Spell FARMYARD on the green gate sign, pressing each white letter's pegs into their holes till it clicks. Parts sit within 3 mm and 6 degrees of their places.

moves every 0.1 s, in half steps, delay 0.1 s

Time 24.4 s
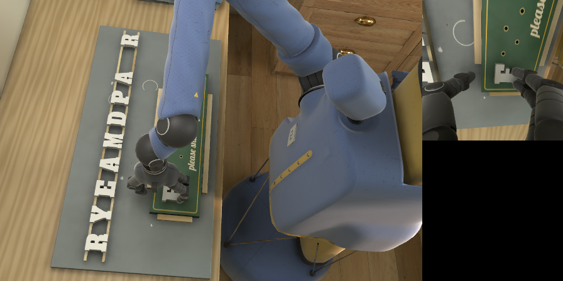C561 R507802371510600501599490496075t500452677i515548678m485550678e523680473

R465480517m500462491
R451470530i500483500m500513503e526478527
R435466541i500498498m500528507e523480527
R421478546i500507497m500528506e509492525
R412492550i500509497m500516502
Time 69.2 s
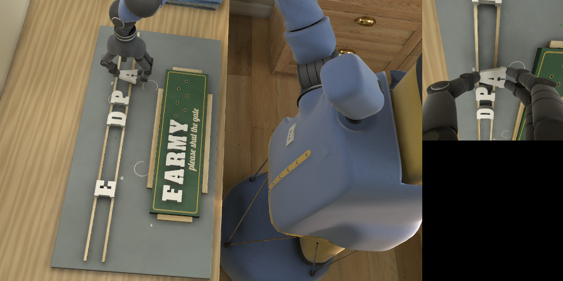C561 R481797463502600500600498495049t500464676i515535678m485535678e553685541

R578494451e513490499
R582496449e510492499
R582498449e507494500
R582500449e504496498
R579500449e502496497
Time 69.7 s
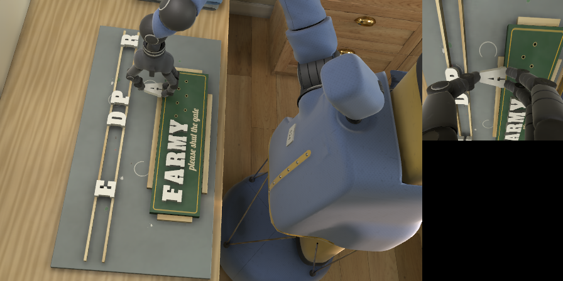C561 R502796450502600500600498495049t500464676i515535678m485535678e556681540

R574504453e499496494
R565508459e496500495
R548514467e489506498
R530518479e488510499
R515516488e491510503
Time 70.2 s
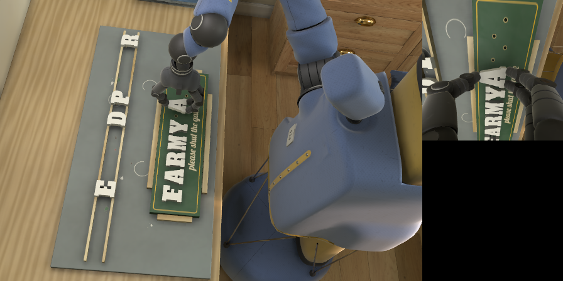C561 R519799439502600501600498495049t500464676i515535678m485535678e555680537

R508510496
R504504498
R501500498
hold
hold
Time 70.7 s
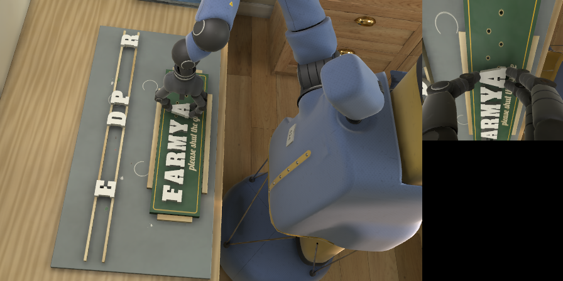C561 R519801439503600500600497495049t500464676i515535678m485535678e554681537

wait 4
R502502497
R503506495500498500500
R502506497
R501504498
R501506498
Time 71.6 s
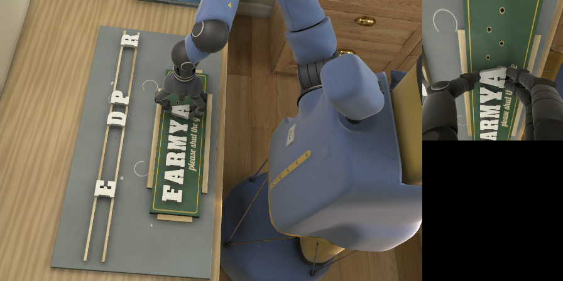C561 R519803439503600500600497496049t500464676i515535678m485535678e553681537

R502508497
hold
hold
hold
R501500498t500505499i500496499m500496499
R501502498t500501500i500499500m500499500
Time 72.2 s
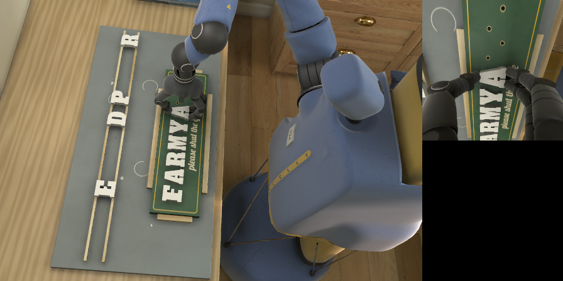C561 R519804438503600500600497496049t500464676i515536678m485536678e552682537

Rt500498500i500501500m500501500
Rt500497500i500503500m500502500
Rt500495500i500504500m500504500
R503498499t500490501i500508500m500508500
R503490499t500487501i500508500m500509500
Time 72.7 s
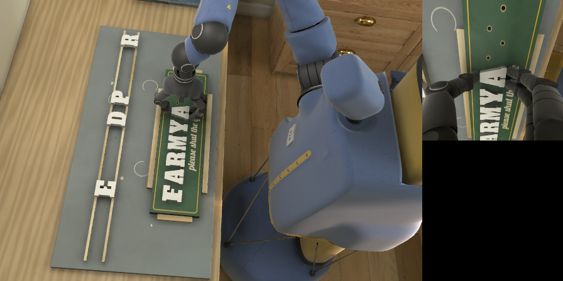C561 R519804439503600500600497496063t500457676i515542678m485542678e552682537

R499478497t500487501
R487472498t500495500m500503500
R472474498t500501500e505492496
R462486499e496496492
R460496500500502500500e487504494
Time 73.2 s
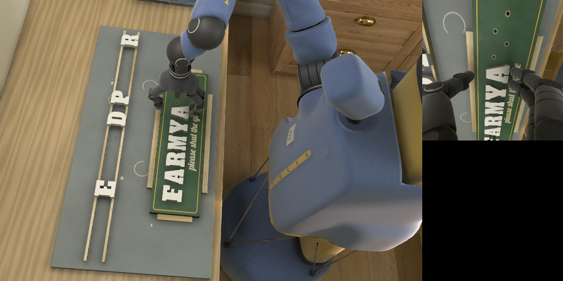C561 R514799439503600500600497496073t500451677i515546678m485547678e553680536

R471506500
R486512500
R497516498
R501518498
R501522498
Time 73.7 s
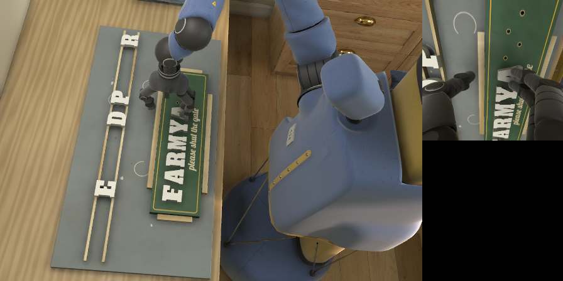C561 R509802439504600499600496495072t500451677i515546677m485546677e550682535

R501524498i500501501
R501524498
Rm500501502
Ri500502503
Rm500501503
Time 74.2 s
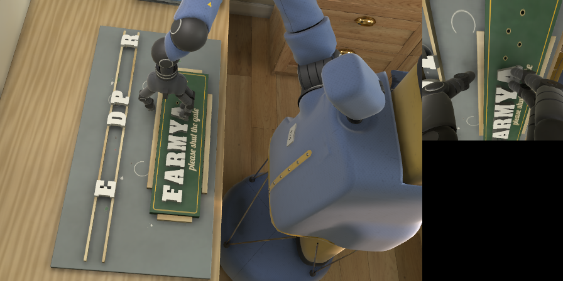C561 R509802439507600499600493495073t500451677i515547677m485547677e548683535

hold
Ri500502503m500501503
hold
R504512501
R503500502m500502502
R496484517
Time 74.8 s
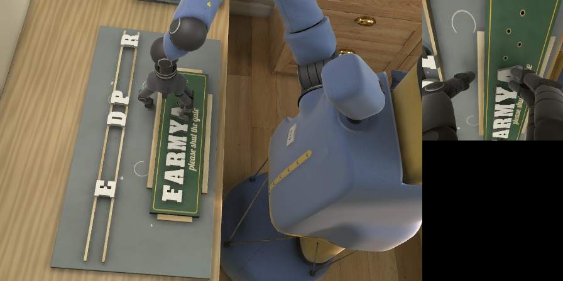C561 R509801439507600499600493495073t500451677i515547679m485547679e549683535

R486470539i500502501e539490528
R472466561i500500499m500499499
R462474576i500499499
R455486586
R455494590503500502500i500499499m500500499e528518540
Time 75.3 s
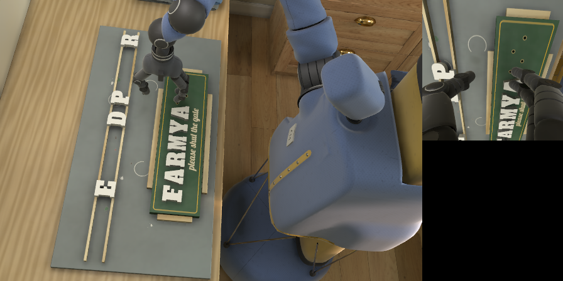C561 R501796457504600499600496495074t500451677i515548679m485547679e559684546

R454498592e527514535
R454496592e523516534
R454496592e518518531
R454498592e516518527
R452498591e512518525
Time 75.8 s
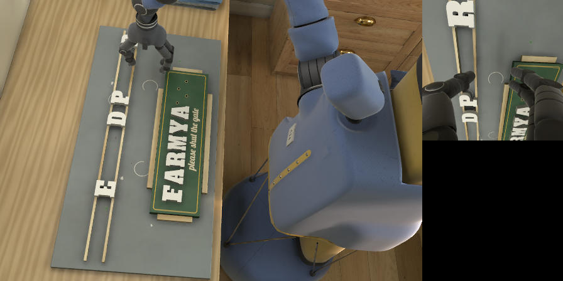C561 R488796482503600499600497495073t500451677i515547678m485547678e566689555

R453496589e508516520
R456498584e503516517
R461502577e501516513
R470510559e498514511
R479512539
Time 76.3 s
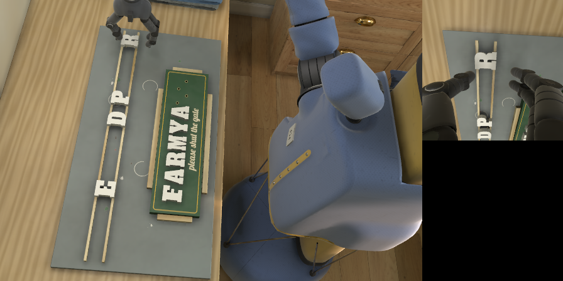C561 R477797504503600499600497495073t500451677i515547678m485547678e568693560

R490510519
R497508505
hold
hold
hold
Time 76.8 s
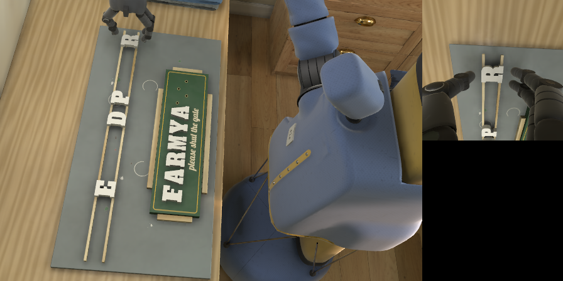C561 R476799507503600500600497495073t500451677i515547678m485547678e567694560

hold
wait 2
R502512497t500505500i500495500m500495500
R502526494
R501530496t500505500i500495500m500495500
R499522497t500505500i500495500m500495500
